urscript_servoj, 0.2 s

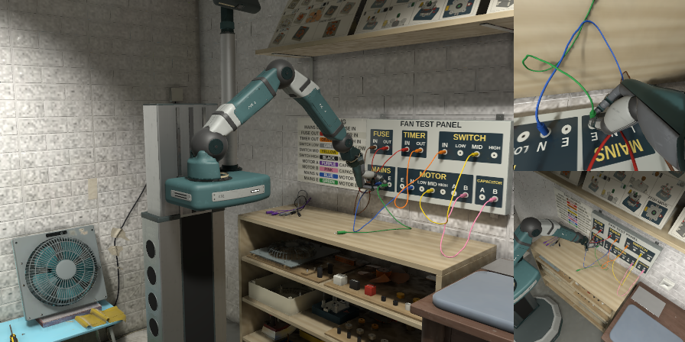R joints -77 42 96 1 -142, 251 662 164, 56 77 -29, -49 4 -87, 0, tips 15 37 124, 17 57 125, 7 45 63. Torso joints 660. Base. Camera 1241 -838 457, -75 65 -14, 66 75 -1
servoj([-1.3367, 0.7411, 1.6686, 0.0129, -2.4807])
rq_move(255)
set_thumb([0.015, 0.037, 0.124])
set_index([0.017, 0.057, 0.125])
set_middle([0.007, 0.045, 0.063])
set_torso([0.660])
set_base([0.000, 0.000, 0.0000])

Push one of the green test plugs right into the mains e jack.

servoj([-1.3333, 0.7356, 1.6808, 0.0053, -2.4779])
set_thumb([0.017, 0.051, 0.119])
set_index([0.019, 0.043, 0.120])
set_base([0.000, 0.000, -0.0001])
